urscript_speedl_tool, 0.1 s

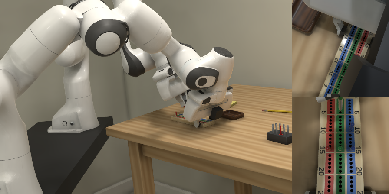R 155 485 1662, -25 90 35, 80 -1 60, 55. L 92 428 1741, 29 94 -18, -51 0 -86, 3. Camera 501, -3 22 98, 99 11 0

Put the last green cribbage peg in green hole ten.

speedl(in_tool([0.001, 0.001, 0.000, 0.00, 0.00, 0.00]), a=5) # right
rq_move(113) # right
speedl(in_tool([0.003, 0.012, 0.048, 0.19, 0.00, -0.59]), a=5) # left
rq_move(254) # left
